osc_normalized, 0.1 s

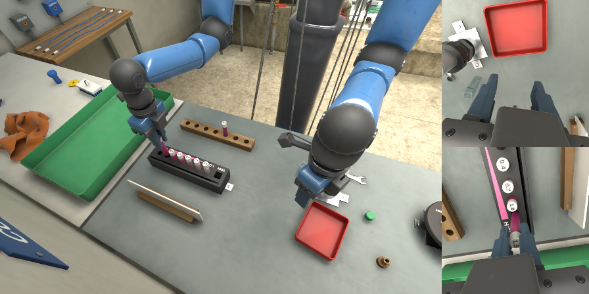R 494 -251 134, 0 -1 -100, 100 8 0, 15. L 459 183 141, 0 0 -100, 92 -39 0, 50. Base. Camera 732 153 624, -48 -37 -79, -51 86 -9

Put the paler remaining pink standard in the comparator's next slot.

[-0.003, 0.001, -0.031, 0.000, 0.000, 0.000, 0.73, 0.000, 0.000, 0.000, 0.000, 0.000, 0.000, -0.07, 0.000, 0.000, 0.000]
